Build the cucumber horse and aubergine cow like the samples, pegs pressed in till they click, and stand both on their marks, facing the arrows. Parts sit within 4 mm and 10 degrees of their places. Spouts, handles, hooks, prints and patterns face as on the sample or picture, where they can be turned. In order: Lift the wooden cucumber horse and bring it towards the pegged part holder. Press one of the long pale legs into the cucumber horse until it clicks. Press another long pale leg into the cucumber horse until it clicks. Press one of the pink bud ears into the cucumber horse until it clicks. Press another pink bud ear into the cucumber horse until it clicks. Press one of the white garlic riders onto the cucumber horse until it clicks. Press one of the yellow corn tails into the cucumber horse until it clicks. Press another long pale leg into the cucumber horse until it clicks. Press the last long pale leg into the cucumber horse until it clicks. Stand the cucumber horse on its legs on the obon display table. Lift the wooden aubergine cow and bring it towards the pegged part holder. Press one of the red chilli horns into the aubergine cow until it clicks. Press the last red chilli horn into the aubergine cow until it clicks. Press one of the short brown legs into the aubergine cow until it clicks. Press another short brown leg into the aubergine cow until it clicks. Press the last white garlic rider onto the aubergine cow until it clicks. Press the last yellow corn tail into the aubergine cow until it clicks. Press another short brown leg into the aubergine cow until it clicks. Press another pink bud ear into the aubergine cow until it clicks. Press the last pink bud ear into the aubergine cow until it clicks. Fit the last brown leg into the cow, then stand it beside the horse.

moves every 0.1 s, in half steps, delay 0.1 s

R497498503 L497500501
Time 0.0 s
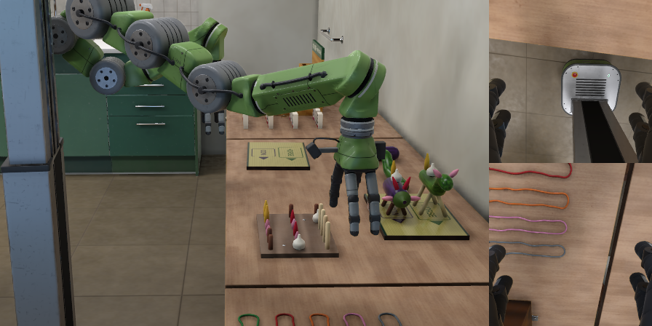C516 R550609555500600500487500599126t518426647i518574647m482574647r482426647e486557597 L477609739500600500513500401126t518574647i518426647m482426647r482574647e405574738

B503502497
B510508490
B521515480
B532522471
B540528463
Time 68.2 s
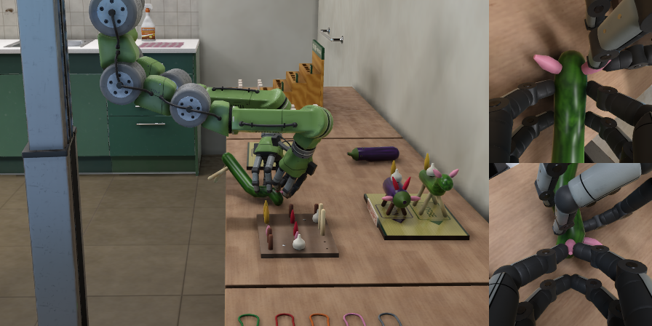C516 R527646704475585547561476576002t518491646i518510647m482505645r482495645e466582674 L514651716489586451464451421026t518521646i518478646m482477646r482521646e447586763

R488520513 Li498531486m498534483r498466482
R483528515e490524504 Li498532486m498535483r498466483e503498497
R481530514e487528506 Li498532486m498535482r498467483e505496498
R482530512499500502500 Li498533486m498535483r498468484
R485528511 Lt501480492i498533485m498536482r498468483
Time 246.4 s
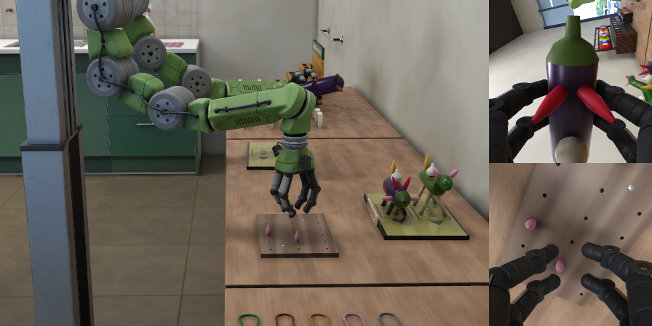C516 R529643643502600498585500552022t518481646i518519646m482519646r482481646e455584669 L548588761527477406523596483039t519528646i518473646m482472645r482531646e459587796

R491560479
R498540495
R500520500
hold
hold
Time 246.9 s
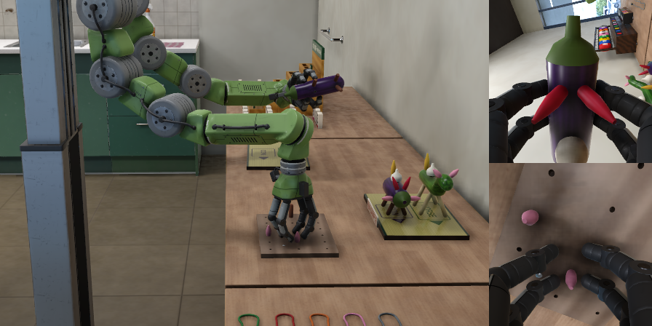C516 R529652640502600497585500552022t518481646i518519646m482519646r482481646e454587668 L548588761527477406523596483039t519528646i518473646m482472645r482531646e459587796

hold
hold
R497498501
R497498503
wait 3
Rt500504500i500495500m500496500r500504500 Lt499475491i500531488m500533487
R497500501
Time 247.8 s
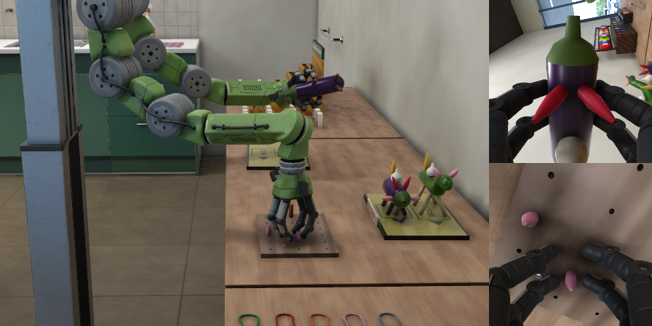C516 R528652641502600497585500552020t518482646i518519647m482518646r482481646e454587669 L548588761527477406523596483039t519528646i518473646m482472645r482531646e459587796

R497502501t500504500i500495500r500504500
Rt500504500i500495500m500496500r500504500
Rt500504500i500495500r500504500
Rt500504500i500495500m500496500r500504500
Rt500504500i500495500m500499500r500501500
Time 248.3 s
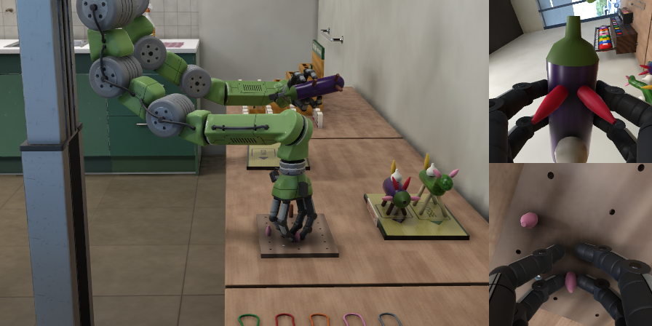C516 R528653641502600497585500552006t518489646i518511647m482513646r482487647e454587669 L548588761527477406523596483039t519528646i518473646m482472646r482531646e459587796

R498496499t500504500i500495500m500501500r500499500
R498488499t500504500i500495500
R497478501t500504500i500496500
R499466504t500502499i500496498m500495499r500505499e504482501 Le504500501
R500452511500498500500t500506497i500490495m500489496r500511496
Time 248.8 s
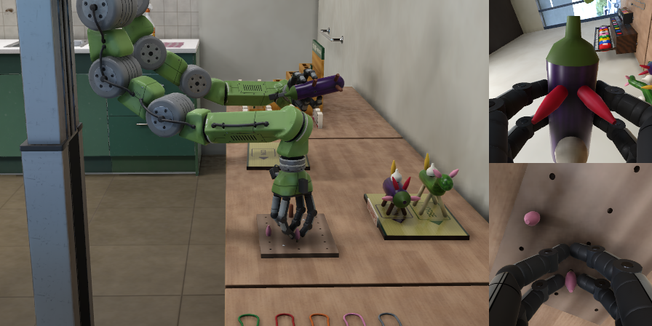C516 R528649641502600497585500552000t518493647i518506647m482514646r482486647e454586669 L548588761527477406523596483039t519528646i518473646m482472646r482531646e459587796

R498438536498494499500t500503498i500494497m500493498r500507498
R496430563498488499500
R496428580497478497500
R497428587497468497500
R496430591494464498500
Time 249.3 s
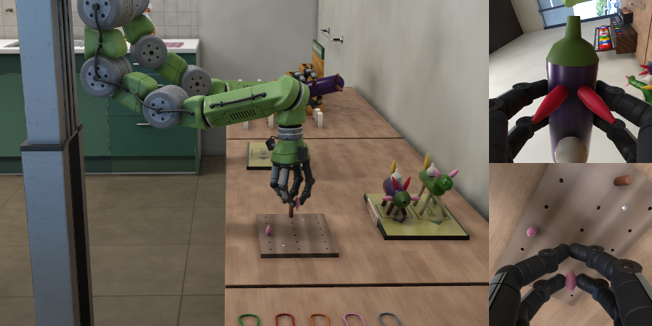C516 R528632657505600495576499565000t518493646i518505646m482512646r482487646e450582675 L548588761527477406523596483039t519528646i518473646m482472646r482531646e459588796

R498432592494462498500
R498436592494460498500i500496498
R498436592494460498500
R498436592494462498500
R497436594494462498500t500502499
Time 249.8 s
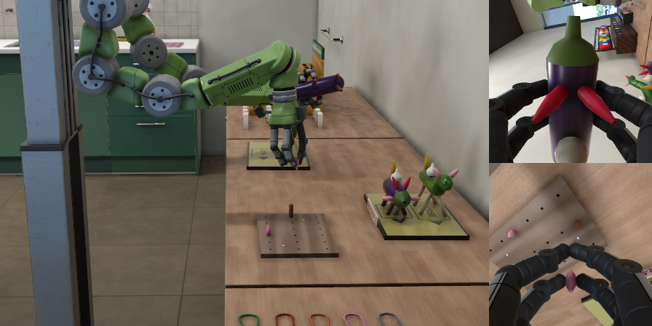C516 R528614681510599491549502587000t518493646i518506646m482512646r482488646e448576684 L548588761527477406523596483039t519528646i518473646m482472646r482531646e459588796

R497438594493462497500
R497440594492462499500
R497438594492460499500
R497440594492462499500
R499440594490462498500
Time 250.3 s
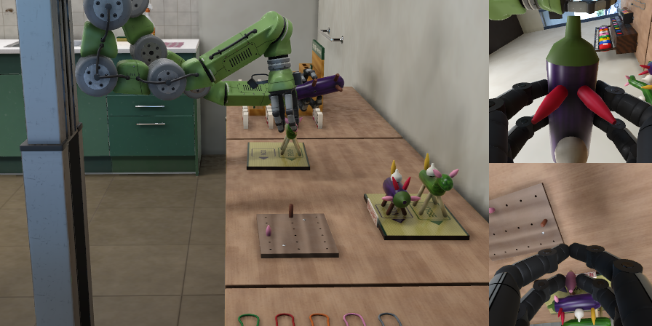C516 R528598706516598488516509598000t518493646i518506646m482512646r482488646e450567693 L548588761527477406523596483039t519528646i518473646m482472646r482531646e459588796

R499440594490462498500
R497440594492462499500
R496442595492462499500
R499442594490462498500
R499444594487462499500
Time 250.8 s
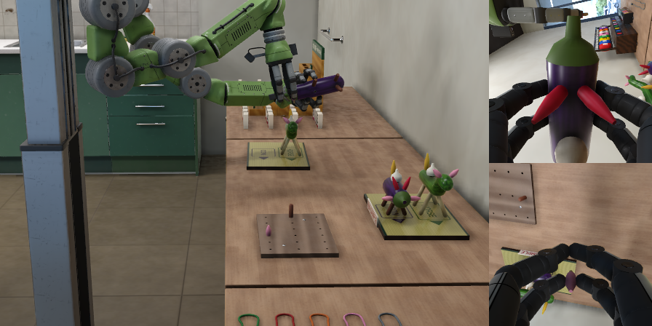C516 R528583732522596485482519596000t518493646i518506646m482512646r482488646e454554705 L548588761527477406523596483039t519528646i518473646m482472646r482531646e459588796

R498446596489466500500
R498448596492470499500 Lm500533488r500463485
R501452593494478500500
R502462587496484499500
R504490555
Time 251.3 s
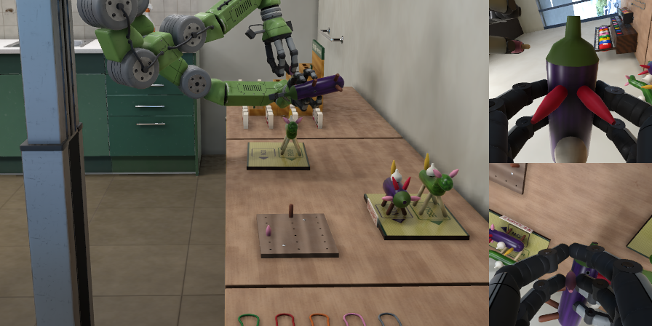C516 R529570757525595482459527587000t518493646i518506646m482512646r482488646e459540721 L548588761527477406523596483039t519528646i518473646m482471646r482530646e459588796

R507516520
R505518498
R500508494
hold
R496500499500500500500
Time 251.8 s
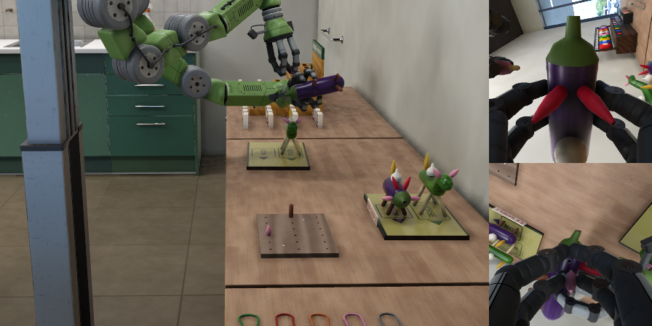C516 R530573760526595483459527587000t518493646i518506646m482512646r482488646e460542723 L548588761527477406523596483039t519528646i518473646m482471646r482530646e459588796

R496498499
hold
hold
R499510491503500499500
R503522486
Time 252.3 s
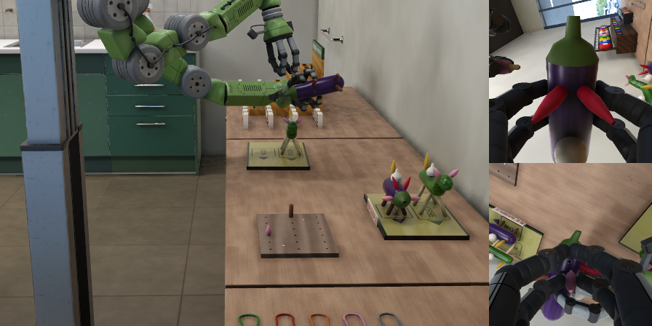C516 R530574760526595483459527587000t518493646i518506646m482512646r482488646e460543722 L548588761527477406523596483039t519528646i518473646m482471646r482530646e459588796

R503524486503498499500
R501518492
R500514496
R500512496i500497498
R500510496
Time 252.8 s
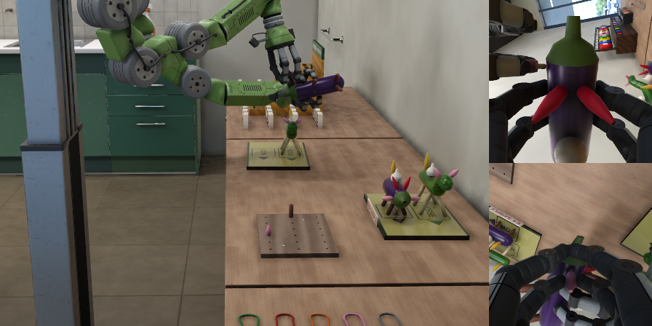C516 R531579758526595484458526587000t518493646i518506646m482512646r482488646e460548721 L548588761527477406523596483039t519528646i518473646m482471646r482530646e459588796

R500508496
R500504496
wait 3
Ri500496499
hold
R496500494
hold
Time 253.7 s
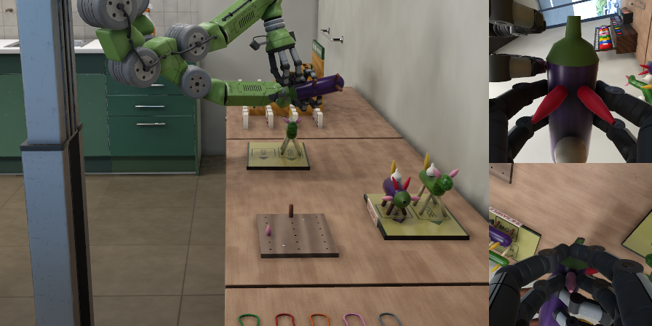C516 R532581758527595484458526587000t518493646i518506646m482512646r482488646e460549721 L548588761527477406523596483039t519528646i518473646m482471646r482530646e459588796

hold
hold
hold
R497502497t500499500i500500499m500497499r500503499
Rt500493500i500507500m500501500r500499500
Rt500490500i500512500m500504500r500496500
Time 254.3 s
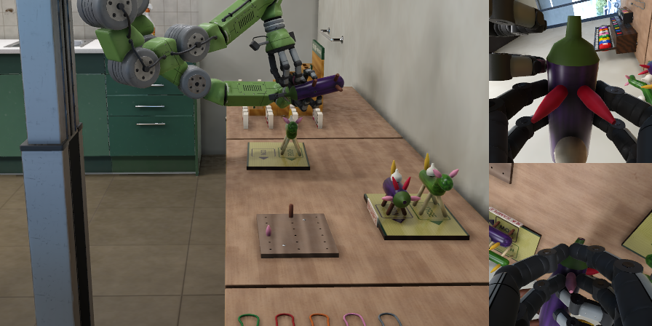C516 R532581758527595484458526587001t518491646i518507646m482513646r482487646e460549720 L548588761527477406523596483039t519528646i518473646m482471646r482530646e458588796

Ri500511501m500504500r500495500
R497496497
R496486499502500501500i500502500r500498500
R493476501
R491466505
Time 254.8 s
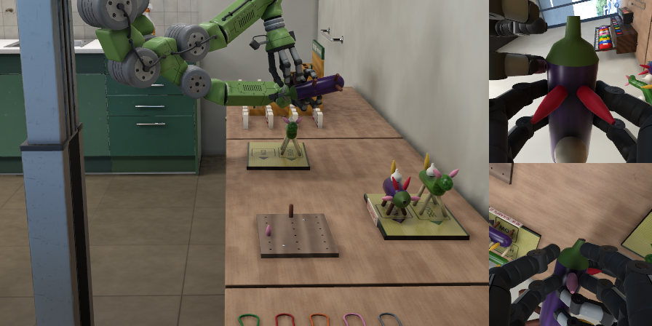C516 R531579758526595485458525587019t518483646i518517646m482517646r482483646e460548721 L548588761527477406523596483039t519528646i518473646m482471646r482530646e459588796

R491462507501500503500t500501500
R492474503
R494488498
hold
R497498497
